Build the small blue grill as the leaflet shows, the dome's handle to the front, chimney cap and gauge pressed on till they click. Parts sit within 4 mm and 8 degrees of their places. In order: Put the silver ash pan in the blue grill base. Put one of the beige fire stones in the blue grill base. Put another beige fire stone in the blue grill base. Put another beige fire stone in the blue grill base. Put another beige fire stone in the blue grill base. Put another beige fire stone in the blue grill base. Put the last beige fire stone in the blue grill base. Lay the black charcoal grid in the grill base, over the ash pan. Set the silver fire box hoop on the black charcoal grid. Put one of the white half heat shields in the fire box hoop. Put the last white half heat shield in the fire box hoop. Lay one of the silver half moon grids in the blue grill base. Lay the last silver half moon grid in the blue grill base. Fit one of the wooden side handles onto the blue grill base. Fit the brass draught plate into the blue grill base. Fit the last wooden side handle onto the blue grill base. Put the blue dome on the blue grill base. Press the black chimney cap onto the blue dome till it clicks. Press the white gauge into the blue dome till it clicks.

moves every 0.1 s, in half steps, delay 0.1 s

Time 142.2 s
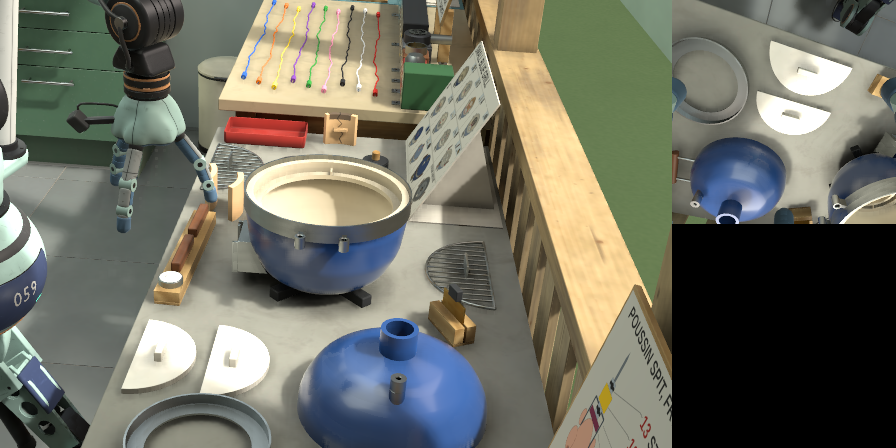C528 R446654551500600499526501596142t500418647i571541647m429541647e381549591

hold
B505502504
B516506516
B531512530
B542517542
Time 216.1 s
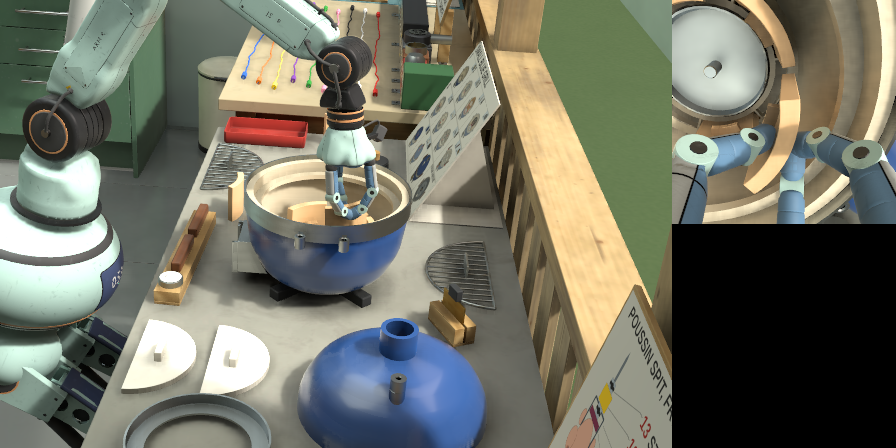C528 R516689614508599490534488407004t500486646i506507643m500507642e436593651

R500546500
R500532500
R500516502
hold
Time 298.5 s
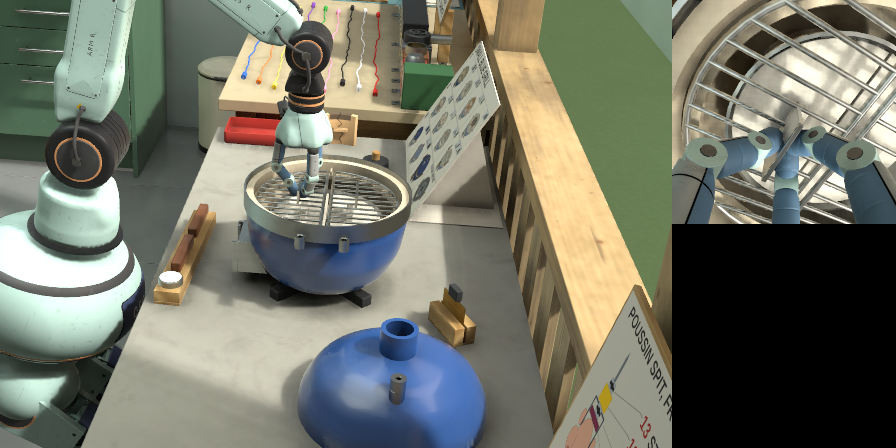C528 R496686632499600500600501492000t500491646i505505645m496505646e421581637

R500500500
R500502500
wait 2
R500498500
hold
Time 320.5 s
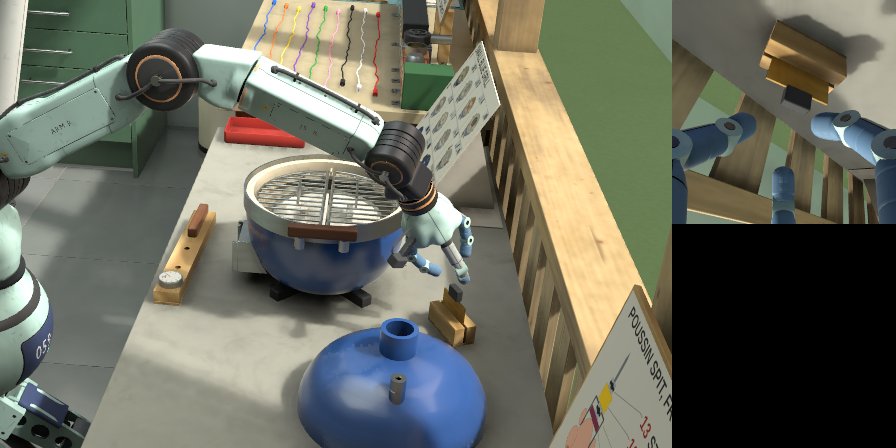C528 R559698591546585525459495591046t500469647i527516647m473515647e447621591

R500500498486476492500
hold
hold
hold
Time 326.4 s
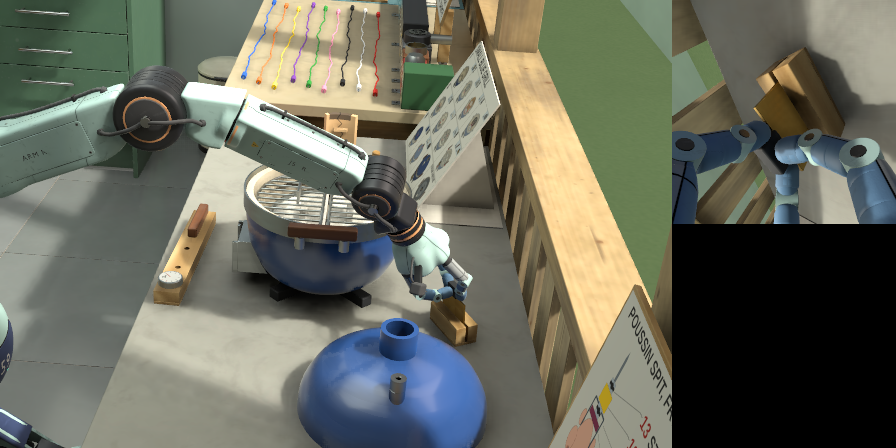C528 R559710593553582521430528566013t500480645i502501638m482513645e443634583

R498432500
R491416504t500526485i486494490m529474475
R481404508500502500500t500529483i483492487m532472471
R475396509500504500500t500530481i482491485m533472469
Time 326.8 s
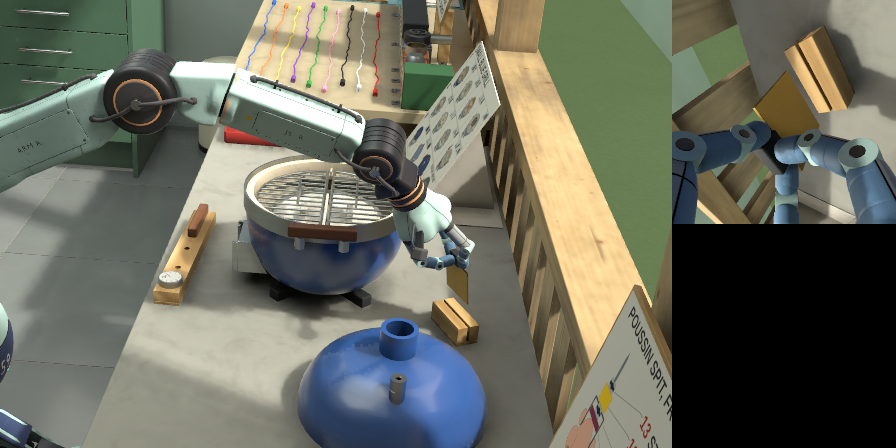C528 R558694594553582521430528566013t500480645i501501638m482513645e440627584

R472394511500504500500
R466402515500504502500m534471468
R455410519500506502500
R434432527500508502500i483492486
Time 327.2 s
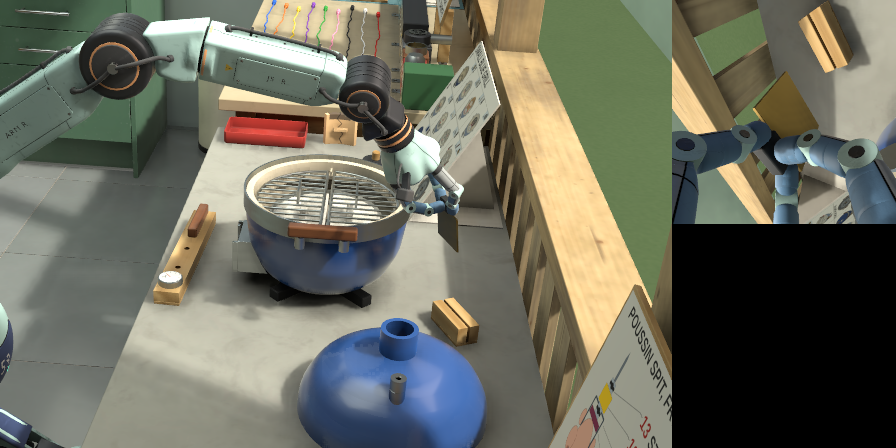C528 R551672596554582519433528569012t500481645i501501638m482513645e431615585

R415454534500510502500
R405470538501512504500
R402480539501514504500
R402484541500514502500t500530480i483493487m533470467
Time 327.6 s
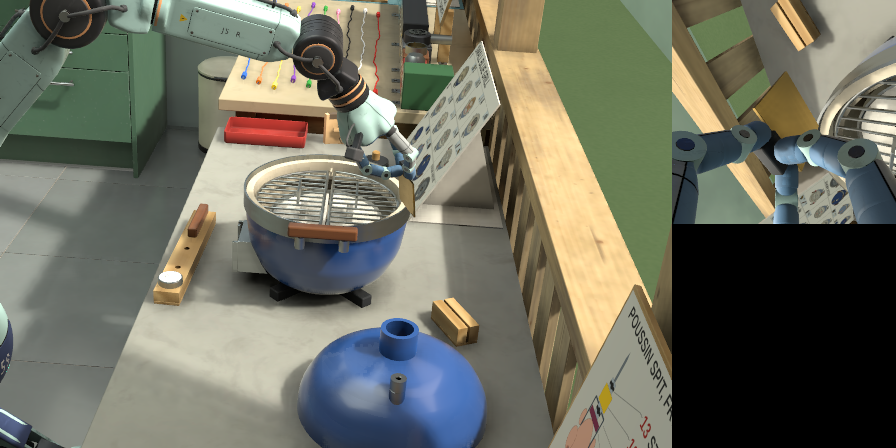C528 R533663604555582515439527574012t500481645i501501638m482513645e415599588

R404484541500512502500
R402484541503512504500
R400484541503512504500
R400484539501512504500i484494488m533469466
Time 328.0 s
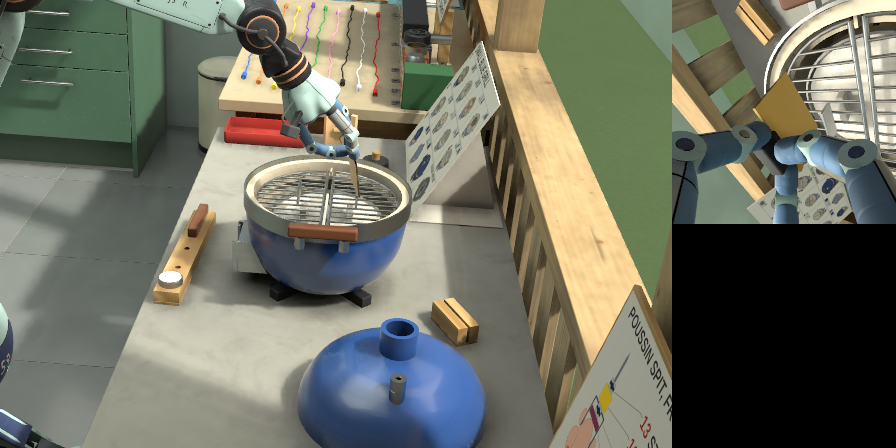C528 R511659613556582511446526580012t500481645i501501638m482513645e395588590

R402484539500514502500
R402484541500514502500
R404486541500512502500t500531480i484495489m532469468
R402492541502512502500
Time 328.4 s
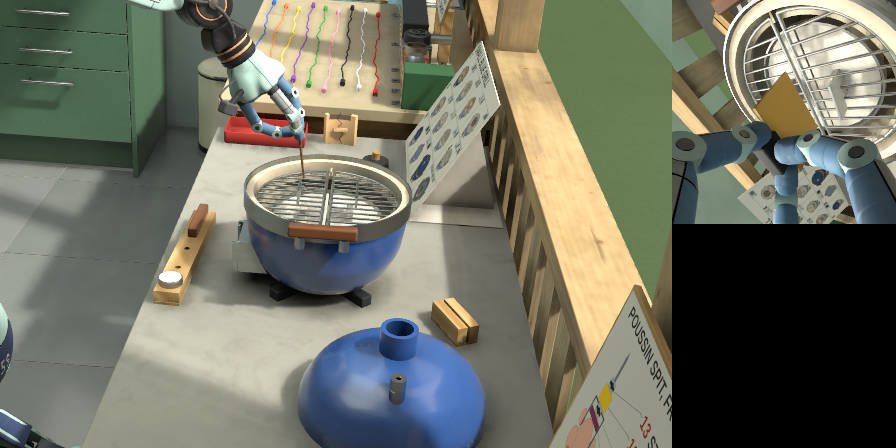C528 R490655622557582505455526585012t500481645i501501638m482513645e378582587

R405504538503512504500
R415530534500512502500
R430560530500510502500
R455586521500506502500i485496490
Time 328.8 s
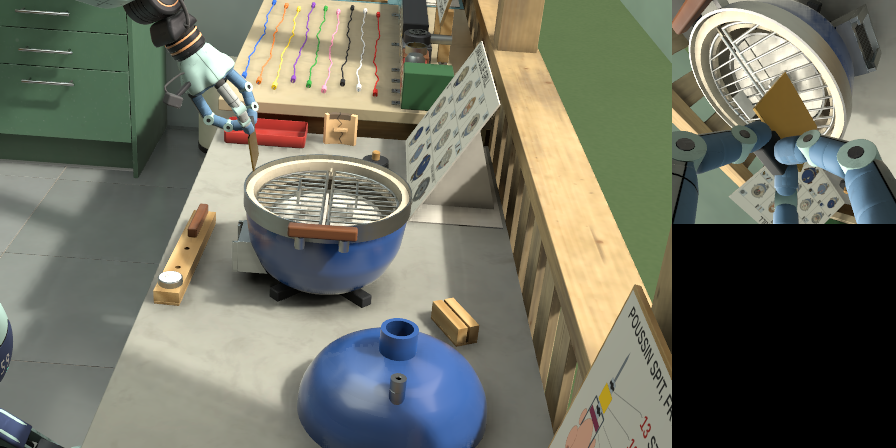C528 R470659630557582501462525589012t500481645i501501638m482513645e367580580

R480598510
R494602503
R498598502
R500574500500502500500i486496490m532468467
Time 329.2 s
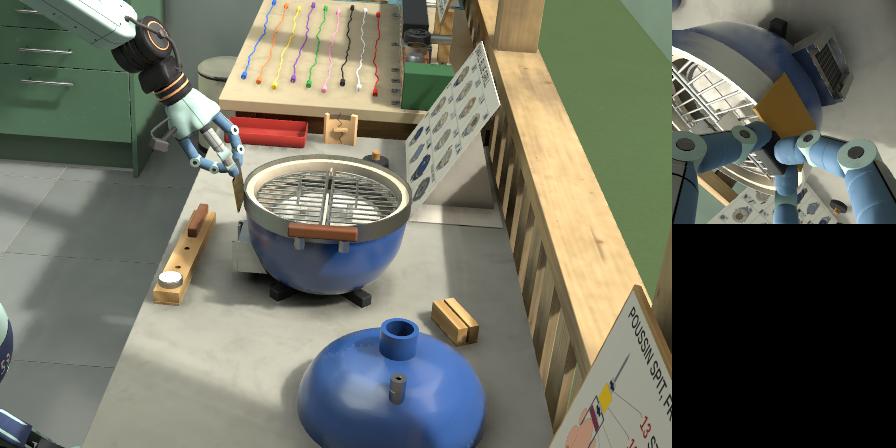C528 R466680632556583500464524590012t500481645i501501638m482513645e373581584

R500554500
R498528500
Ri486497491
hold
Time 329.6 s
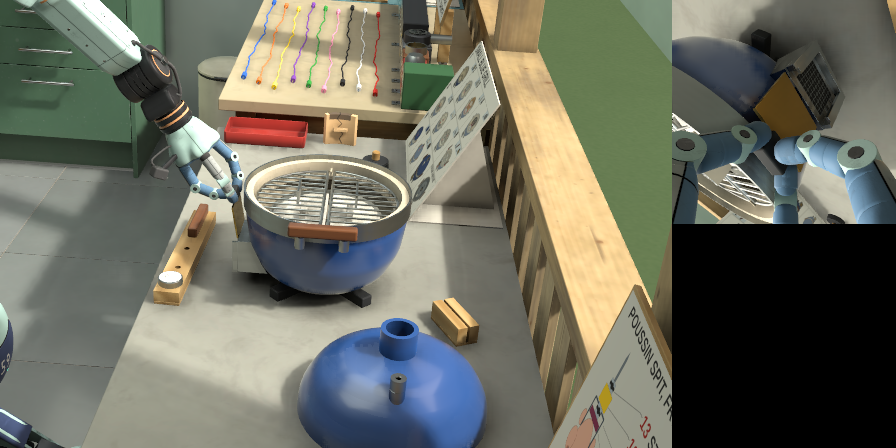C528 R465691632556583500464524590012t500481645i501501638m482513645e379582588

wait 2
Rt499531479i487498492m531467466
R502498500
hold
R502498500
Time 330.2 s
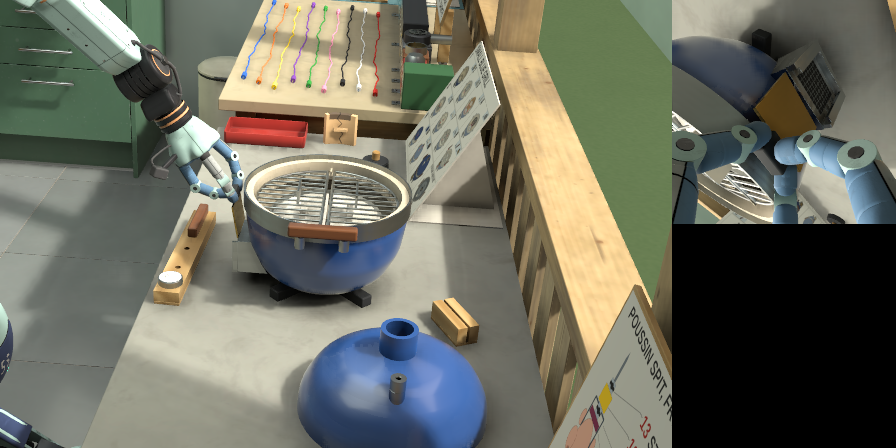C528 R466690632556583500464524590012t500481645i501501638m481512645e379582588

hold
Rt499531480i488499493m531467466
hold
R498502500502496502500
R497504505505492507500
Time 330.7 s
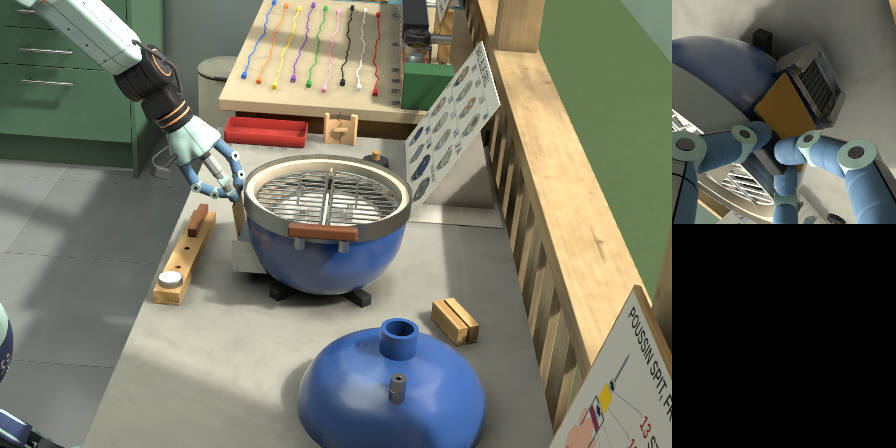C528 R466690632556583500464524590012t500481645i500501638m481512645e379582588

R497504507506492509500
R499506504503496506500t499531480i489498494m531466466
R500510498
R503506495
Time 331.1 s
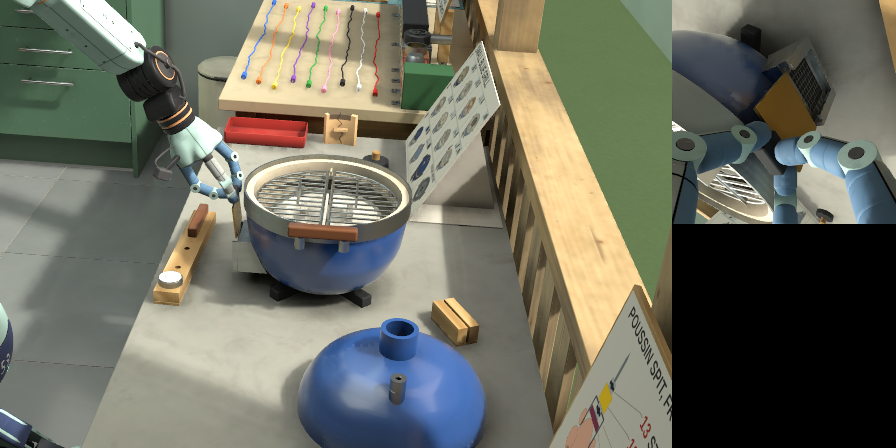C528 R465691633552585505459520589012t500481645i500502638m481512645e379582588

R505502495t499530481i490498494
R504502499496500501500
R501504504492500501500
R500508508492500501500
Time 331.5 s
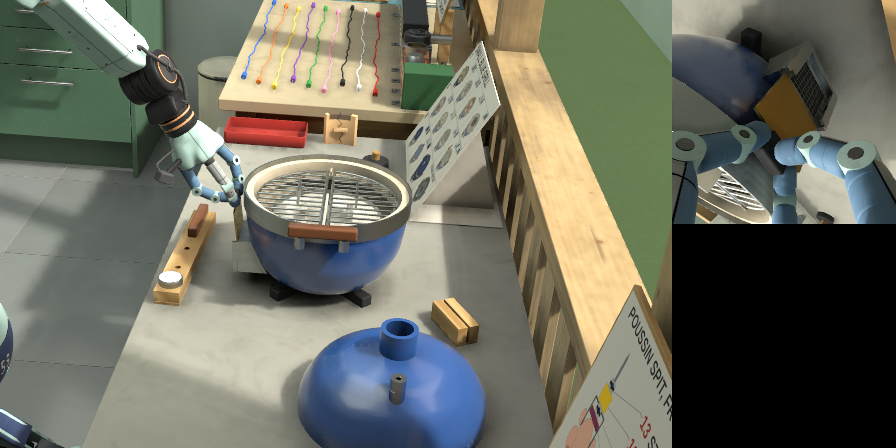C528 R466692632552585504459521589013t500481645i500502638m481512645e380582589

R499510506492500501500
R501510504
R500510502498500502500t499530481i491499495m532467466
R500510502
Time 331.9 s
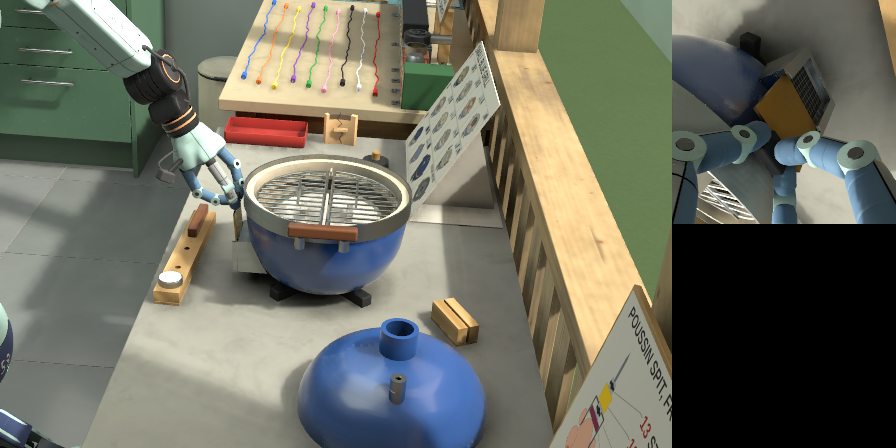C528 R466695633551586500459525588013t500480645i500502638m481512645e383583591

R502510500500500502500
R502510500
R502510500500500502500
R502512500499500504500
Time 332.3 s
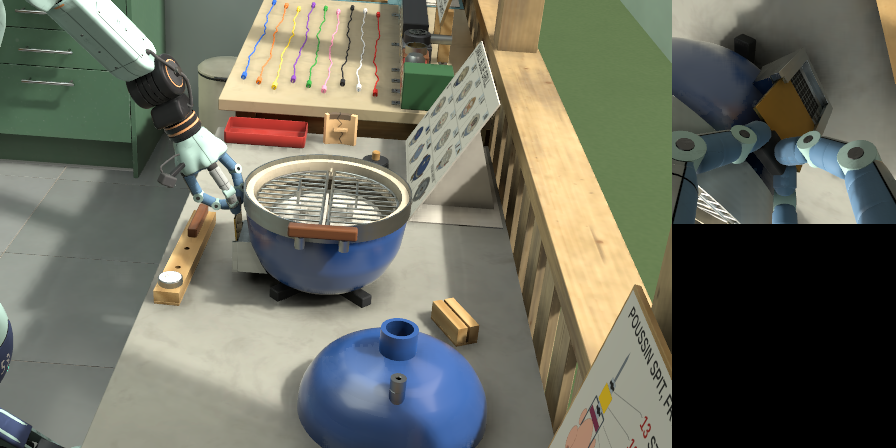C528 R466697634549587500459524588013t500481645i500502638m481512645e385584592

R502510500
R502510500501500504500
R502510500t499530481i492499496
R502510500500500502500t499530481m532468466
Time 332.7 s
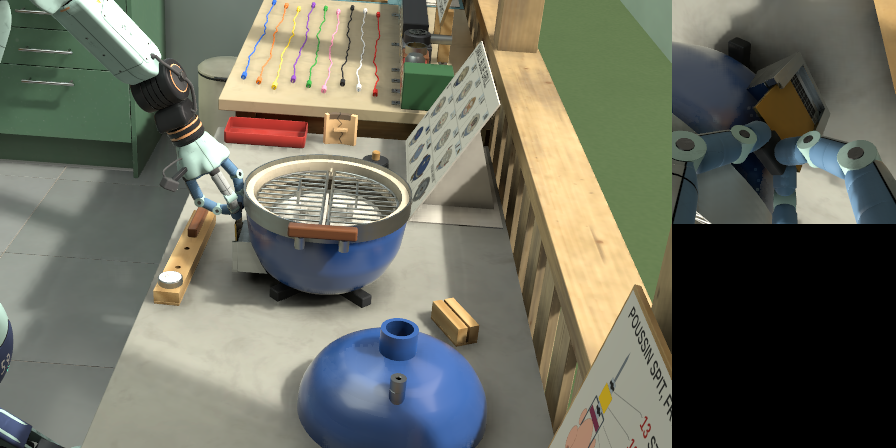C528 R467699634547588500458523588013t500481645i500502638m481512645e387585593

R502510502501500504500t499530481
R502510502t499530481
R502510500500500502500t499530480
R502510500t499530480i493499496
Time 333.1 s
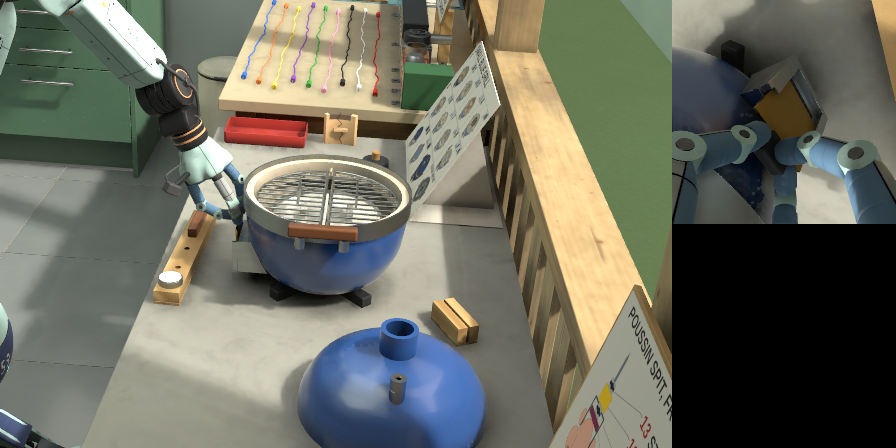C528 R467702634545589500457522588012t500481645i500502638m481512645e389585595

R502510500500500502500t499530481
R500512500t498530481
R500512500t498530481i493499497
R500510500t498530481
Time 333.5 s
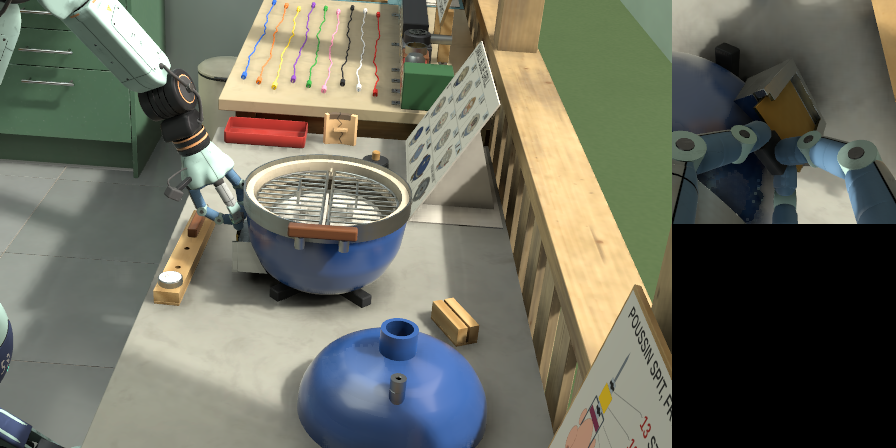C528 R467704634544590500457521588013t500481645i500502638m481512645e391586596

Rt498530481
Rt498530481
R500502498500500502500t498530481
Rt498530481
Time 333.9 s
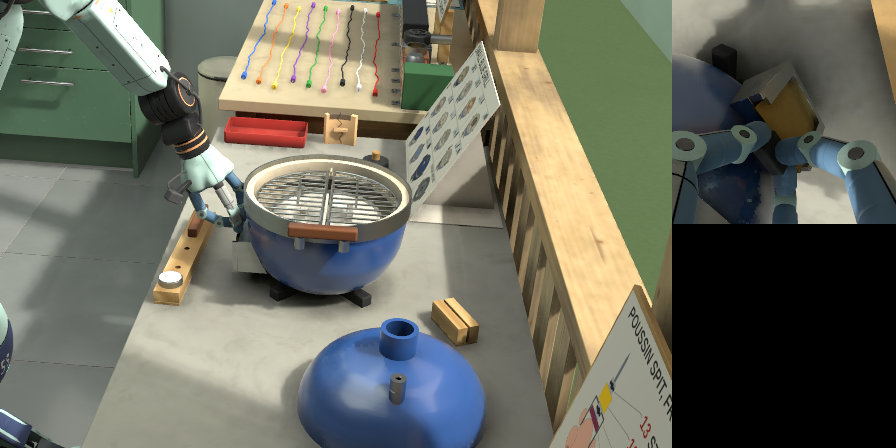C528 R467705634544590500457521588013t500481645i500502638m481512645e391586596

Rt498530481i494498497
Rt499521489i496499498m526476479
Rt500505498i499499499m506493497
Rt500498500i501501500m499500500
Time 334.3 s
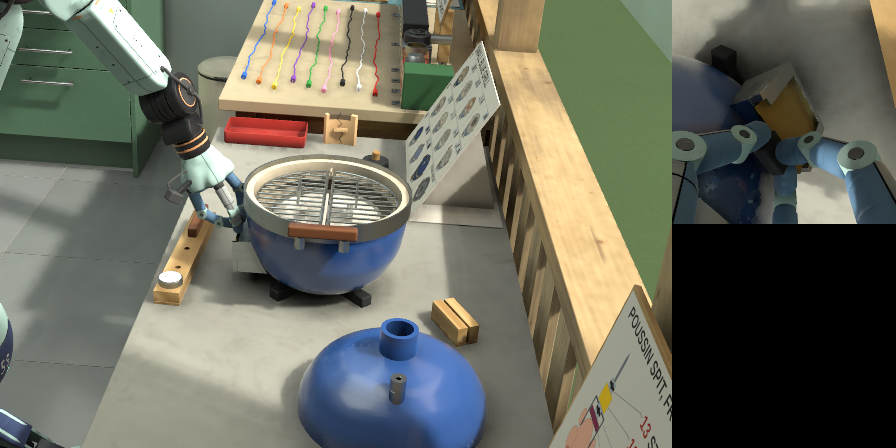C528 R467705634543590500457521588013t500480645i500502639m481512645e391586596

Rt500497500i503502500m497501500
Rt500495500i509505502m495502500
Rt500493501i517509506m494502501
Ri518509507m494502501
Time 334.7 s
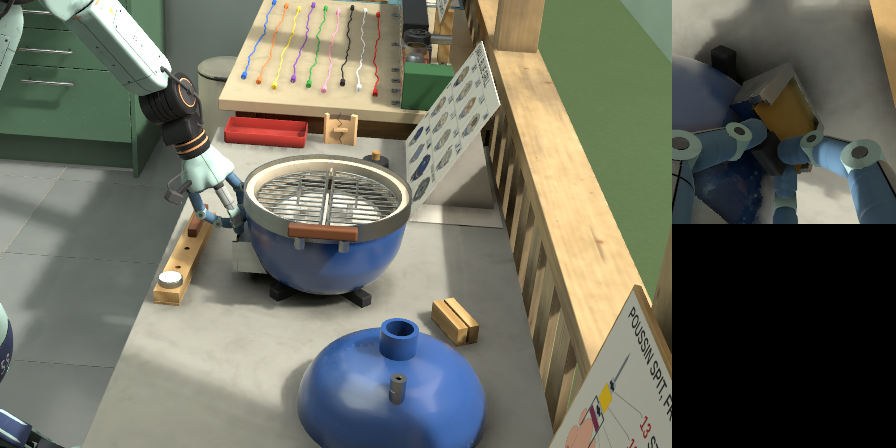C528 R467706633543590500457520588020t500477645i503504639m478514646e392586596

Rt500498501i515507506m496501501
R498494500i509504503m500499500
R494476501i505502501m503499500
R488454502
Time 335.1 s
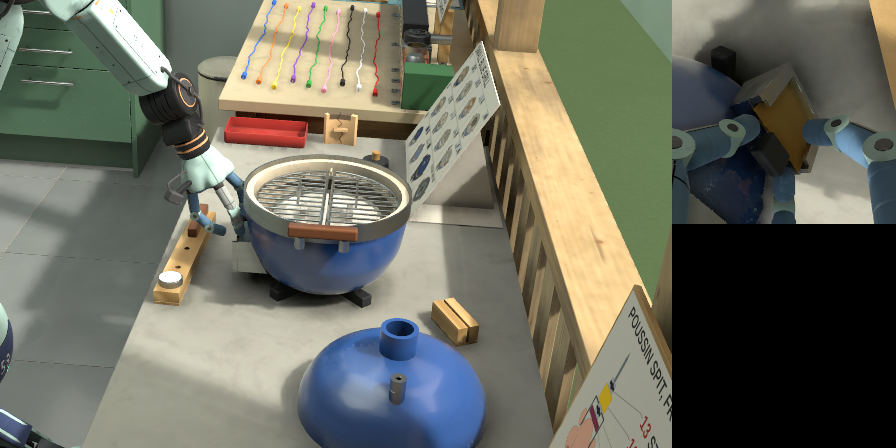C528 R467705633543590500457520588039t500472646i521513646m473515646e391586596

R484432501m502499500
R482418501i501500500
R488412500
R494408499
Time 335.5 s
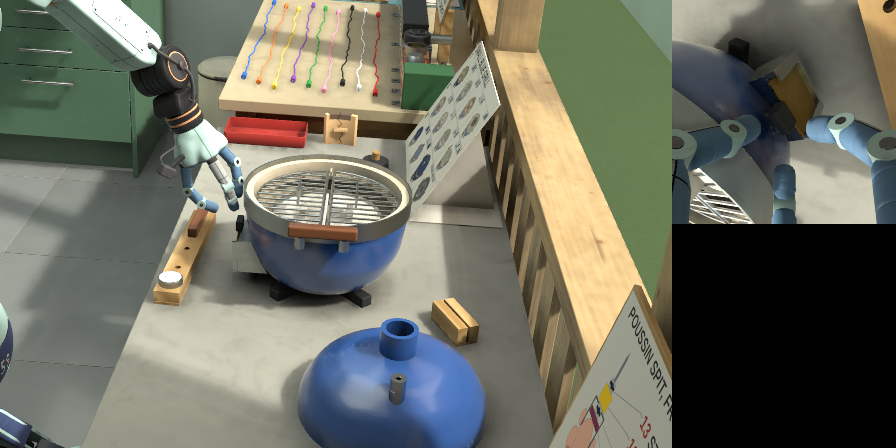C528 R464692634544590500457521588039t500472646i523514646m476514646e382583590

R498420500
R500440500
R500470500
R500490500
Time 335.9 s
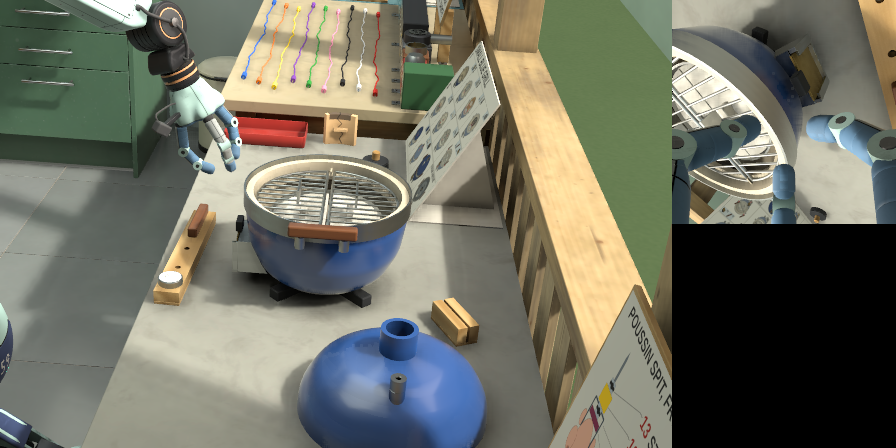C528 R463674634544590500457521588039t500472646i524513646m476514646e374581584

hold
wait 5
B501501500
B505506500
B512515500
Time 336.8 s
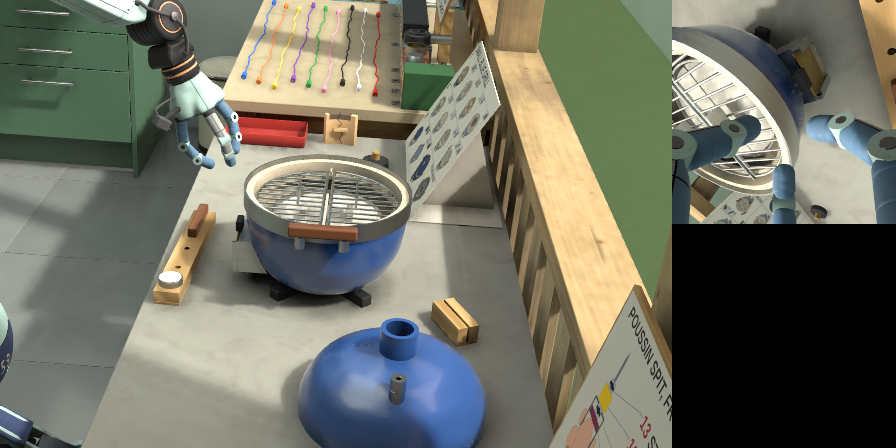C528 R463673634543590500457521588039t500472646i524513646m476514646e373581584

B519523499
B523527499
R502502502 B523527499
B520523500
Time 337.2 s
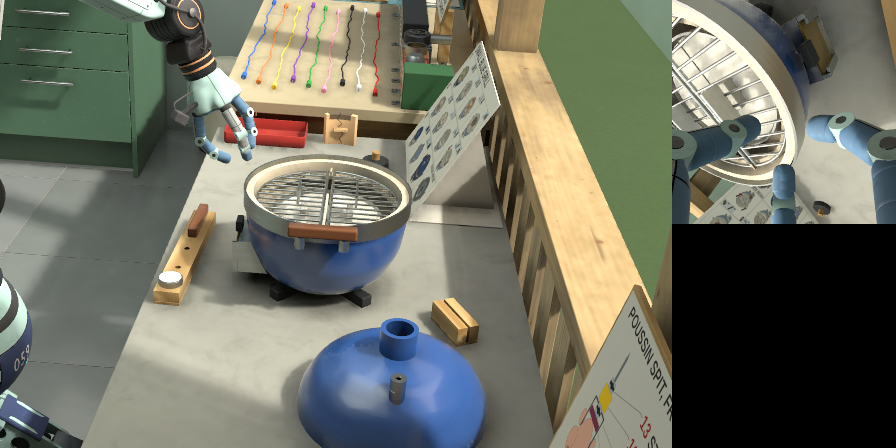C528 R471673642543590500457521588039t500472646i524513646m476514646e381581592

B514517500
B506508500
hold
hold
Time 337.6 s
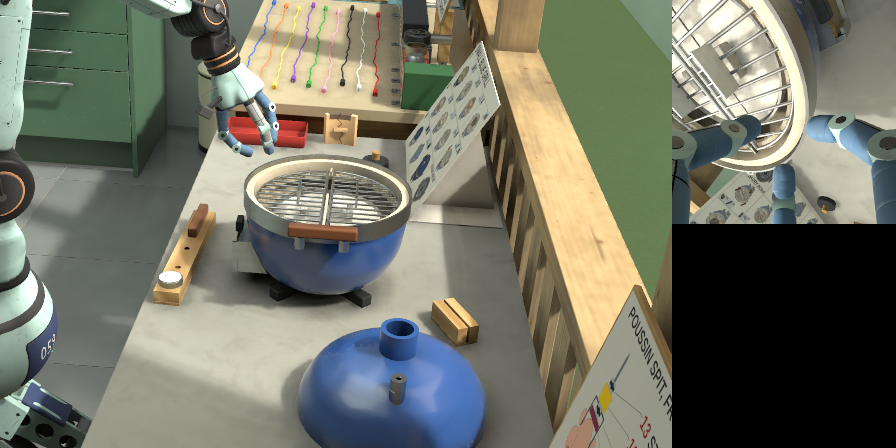C528 R478674650543590500457521588039t500472646i524513646m476514646e388581600

hold
hold
hold
hold
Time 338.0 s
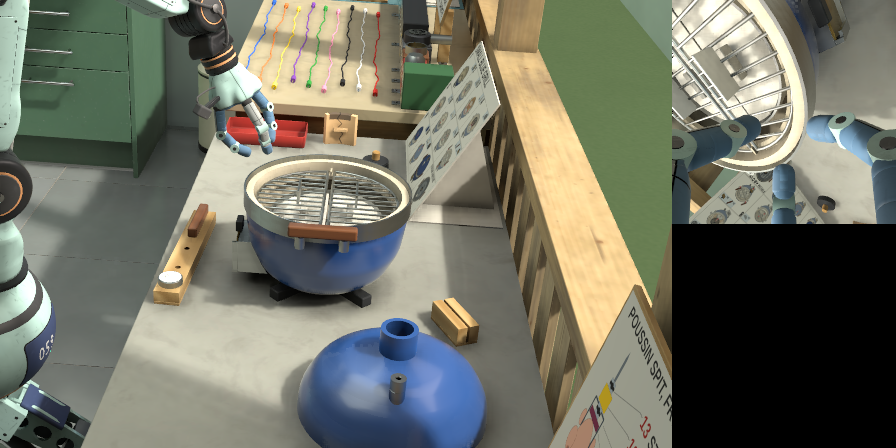C528 R478673649543590500457521588039t500472646i524513646m476514646e387581599

R494486503505510503500t500496500i504502500m497502500
R489472506511522506500
R483464509516534507500m497502500
R480462514518542509500
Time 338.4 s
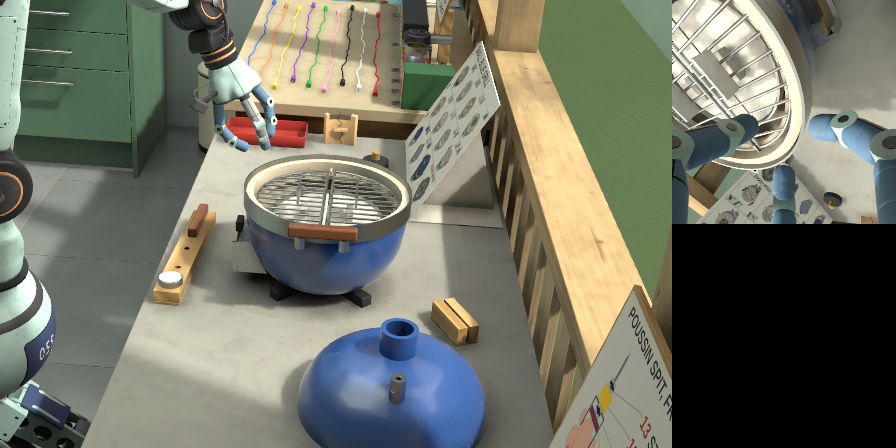C528 R476670650542591500464516592044t500470647i526515646m474515646e387581599

R479470516518546511500
R476484515519548513500
R476498515519550513500
R478508514516550511500
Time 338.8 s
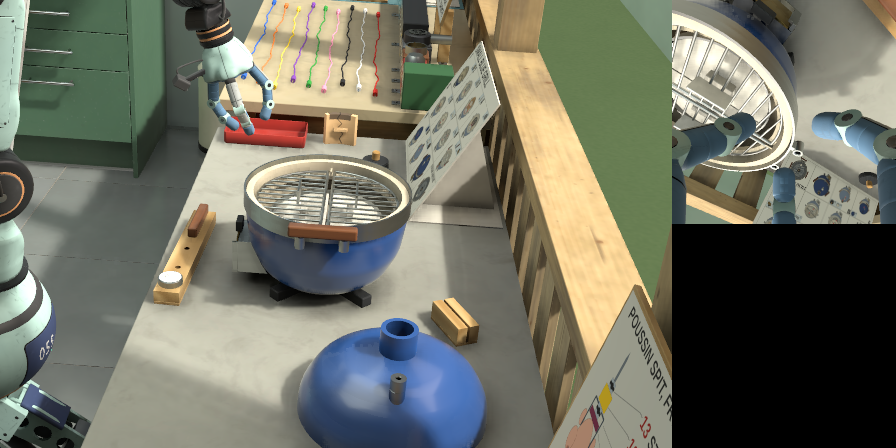C528 R471664653535594500498501600047t500468647i528516646m473516646e386581598

R478522514516550511500
R476536515514550512500
R474550515515554513500
R475562517515556513500
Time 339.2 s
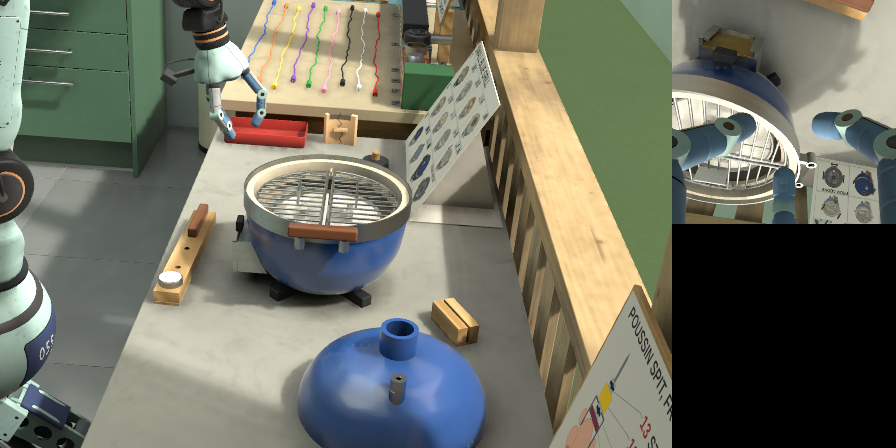C528 R466668656527596500535490593047t500468647i528516646m473516646e388581600

R475568517512558512500
R473572517513562514500
R473570517511564514500
R473572517509564515500
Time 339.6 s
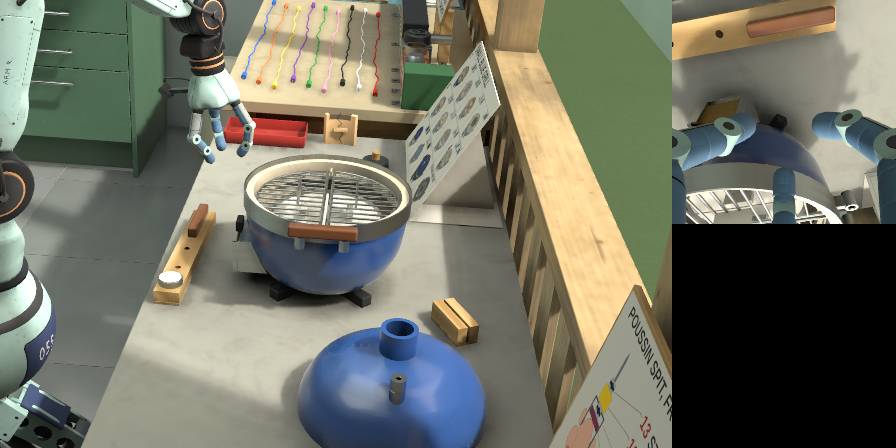C528 R460683660517599500574487566047t500468647i528515646m473516646e394582605

R473574517509564513500
R473572517507564513500
R475566517505560513500
R478560514504552511500
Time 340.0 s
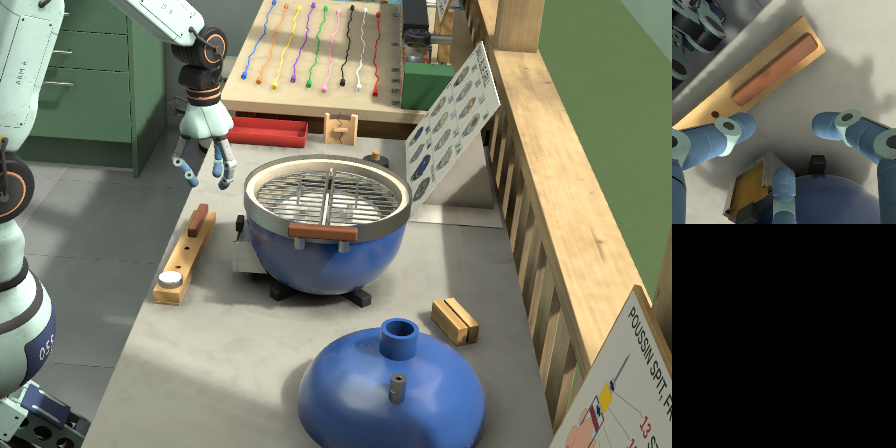C528 R454699663507600499597493523047t500468647i528515646m473516646e401585612

R483548509501538508500
R487538507501526504500
R493520503500514502500
R498506500
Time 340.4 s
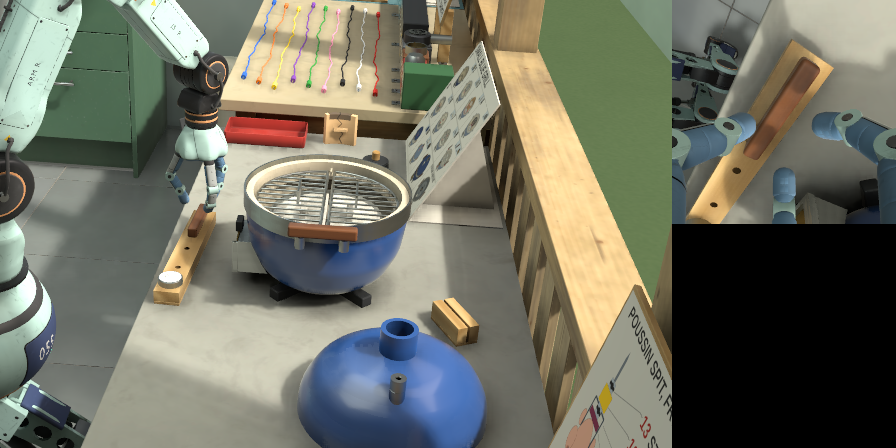C528 R450711666501600499600499492047t500468647i528515646m473516646e407588618

hold
hold
R500516500502498500500t500504500i497498500m503498500
R500532502t500508498i490495497m510494497
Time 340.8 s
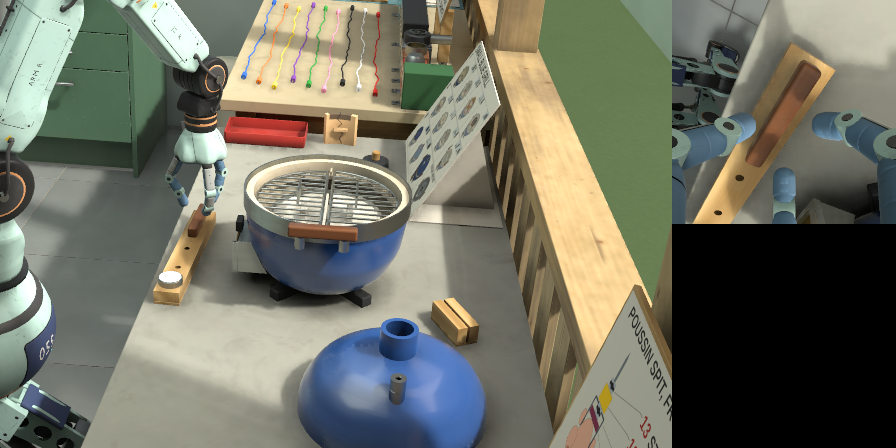C528 R449712666500600500600500490047t500468647i528515646m473516646e408588618

R500536502500498500500t500503500i497499500m503498500
R502530502500498500500t500511496i487493495m514492495
R500518500t500498501i503502502m497502502
hold
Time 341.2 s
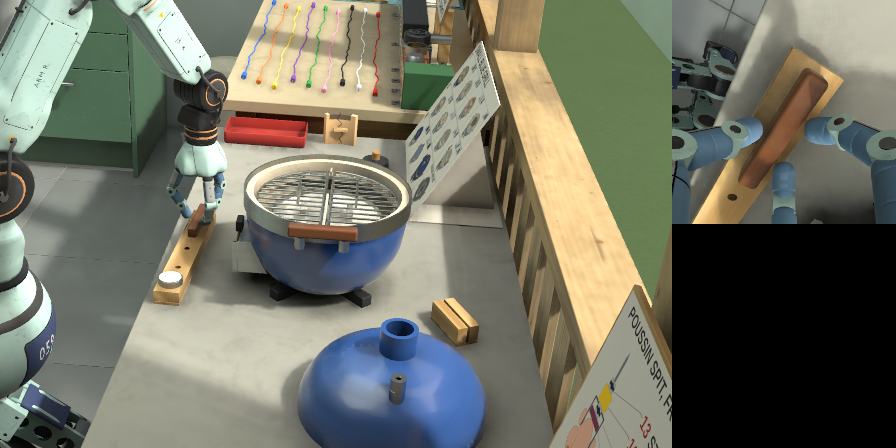C528 R449719666500600500600500492033t500475645i521512645m479512645e411591622

hold
hold
Rt500505500i495497500m505497500
Rt500512500i490494500m511493500
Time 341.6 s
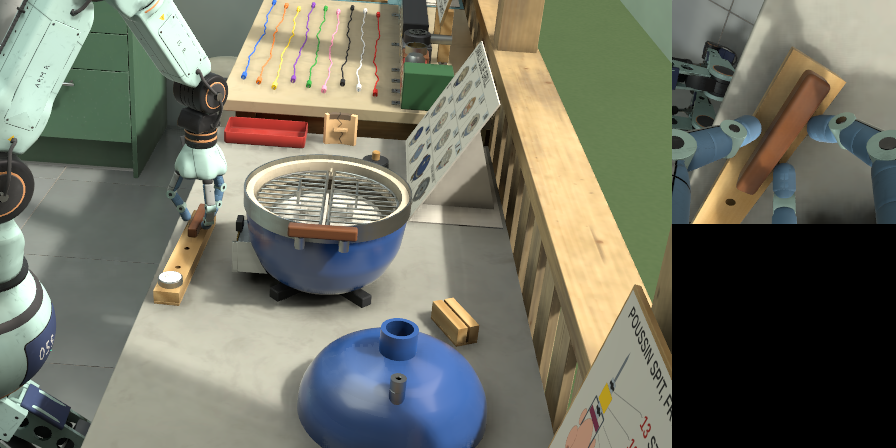C528 R449719666500600500600500492039t500472646i524514647m476514647e412591622

Ri490494500
Rt500503499i495497498m506497498
Rt500514492i482489489m518489488
Rt500526483i470481475m530481474
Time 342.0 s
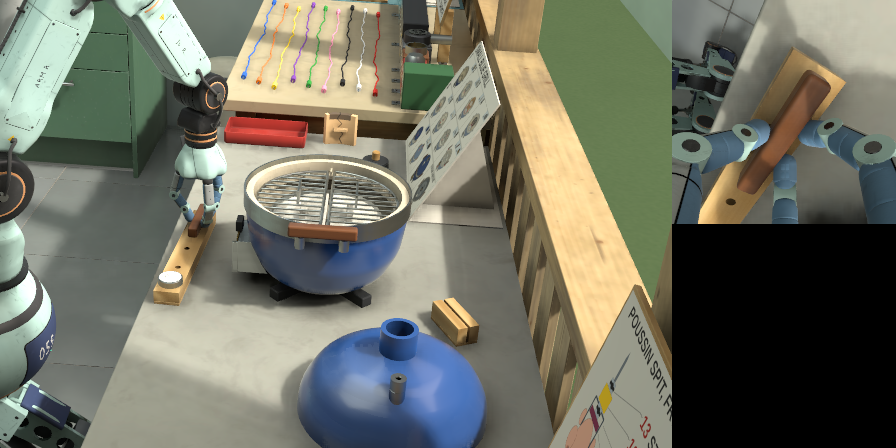C528 R449719666500600500600500492023t500480647i516511647m484510648e412591622

Rt500532478i468479471m532479470
Rt500532478i479480479m521480479
Rt500532480i475480475m526479475
hold
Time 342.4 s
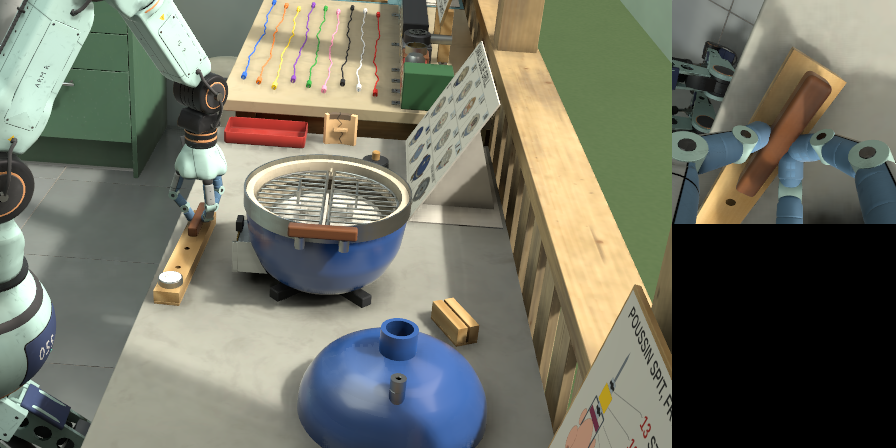C528 R449719666500600500600500492010t500481645i506509641m495509641e412591622

hold
R500480500m526479474
R502458500
R513440502502508500500
